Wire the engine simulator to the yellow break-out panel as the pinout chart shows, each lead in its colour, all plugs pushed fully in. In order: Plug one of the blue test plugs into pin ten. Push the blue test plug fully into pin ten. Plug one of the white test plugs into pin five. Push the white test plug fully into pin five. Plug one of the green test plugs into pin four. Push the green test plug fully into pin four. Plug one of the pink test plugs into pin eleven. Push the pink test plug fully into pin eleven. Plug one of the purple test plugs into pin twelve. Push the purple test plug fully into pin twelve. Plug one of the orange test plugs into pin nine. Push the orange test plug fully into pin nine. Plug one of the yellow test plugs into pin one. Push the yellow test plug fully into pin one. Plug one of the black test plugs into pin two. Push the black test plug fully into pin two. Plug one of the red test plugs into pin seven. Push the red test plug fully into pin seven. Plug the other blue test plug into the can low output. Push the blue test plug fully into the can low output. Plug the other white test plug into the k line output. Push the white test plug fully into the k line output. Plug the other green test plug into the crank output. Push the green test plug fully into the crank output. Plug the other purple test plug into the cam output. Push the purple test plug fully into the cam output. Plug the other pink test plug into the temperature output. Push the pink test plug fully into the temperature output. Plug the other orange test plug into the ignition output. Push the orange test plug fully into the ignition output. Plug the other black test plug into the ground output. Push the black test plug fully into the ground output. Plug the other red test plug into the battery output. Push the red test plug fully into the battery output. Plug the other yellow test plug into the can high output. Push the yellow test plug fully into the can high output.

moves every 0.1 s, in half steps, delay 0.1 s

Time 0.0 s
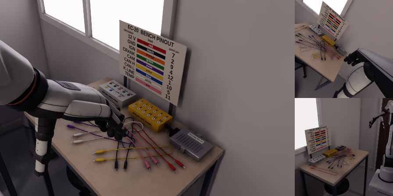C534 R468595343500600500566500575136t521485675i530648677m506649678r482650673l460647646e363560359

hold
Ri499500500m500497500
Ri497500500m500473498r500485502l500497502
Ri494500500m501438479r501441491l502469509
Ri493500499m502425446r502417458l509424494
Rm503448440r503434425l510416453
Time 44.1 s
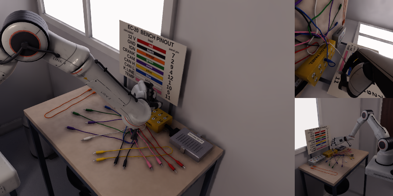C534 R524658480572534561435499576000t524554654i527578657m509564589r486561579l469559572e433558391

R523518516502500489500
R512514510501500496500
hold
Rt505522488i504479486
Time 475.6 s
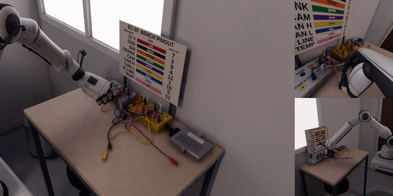C534 R460677502518591537589500455000t524558652i529574654m509563593r486560583l469558575e404555410

Rt500499502
Rr499500502l501500502
Rt500495500i499506500
R500500500502506500500t500489500i498511500
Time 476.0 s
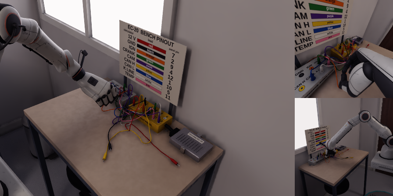C534 R460677502518591536589500455000t524555654i527578657m509562606r486557593l470555585e404555410

R499504504502514500500t500487500i497513500
R498506509504522497500i498509500
R496510511504528497500
R494512511504528497500
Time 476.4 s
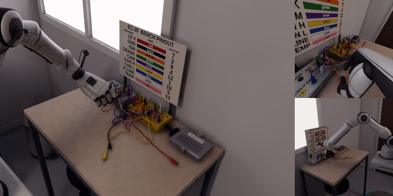C534 R460678504525590535581500442013t524542654i525592657m509562606r486557594l470555585e403561415

R496514511504524497500
R502516510502516498500
R508520509502508498500
R510524508
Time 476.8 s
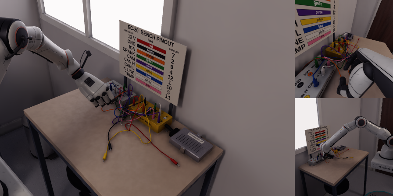C534 R460682507531589533573500431014t524542654i525592657m509562606r486557594l470555585e402569420

R509526506
R509522506t501501501
R509518504
R507512503t500501500
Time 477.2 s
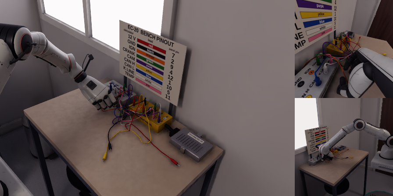C534 R462687508531589533573500431013t524542655i525592657m509562606r486557594l470555585e403573422

R504508501
hold
hold
hold
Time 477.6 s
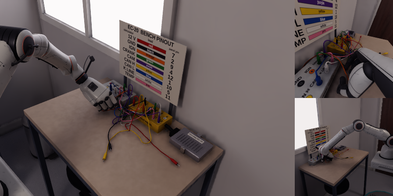C534 R463689509531589533573500431013t524543654i525592657m509562606r486557594l470555585e404575423

Rt500502500i500498500
Rt500504500i500496500
hold
Rt500503500i500496500
Rt500502500i501496500
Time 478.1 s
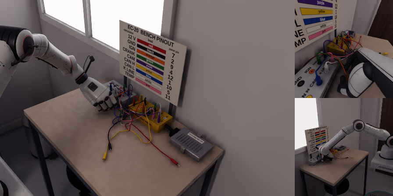C534 R463689509531589533573500432007t524547655i525588657m509562606r486557594l470555585e404575423

Rt500502500i501496500
Rt500503500i501496500
Rt500503500i500496500
Rt500503500i500496500
